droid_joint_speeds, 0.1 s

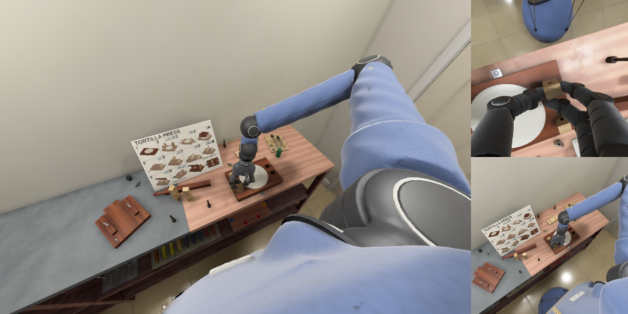R joints 91 60 -120 131 -60 -14 90, 497 -291 962, -1 13 -99, 43 89 11, 8, tips 0 -17 174, 15 25 179, -15 2 171. Torso joints 890. Base. Head -30 49. Camera 122 -47 1703, 57 -32 -75, -50 -87 0

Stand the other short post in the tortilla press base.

[-0.05, -0.02, 0.00, -0.03, 0.03, -0.03, -0.02, 1.00, 0.000, 0.020, -0.020, 0.000, 0.034, 0.023, 0.000, 0.000, 0.000, -0.002, 0.000, 0.000, 0.00, 0.00, 0.00]
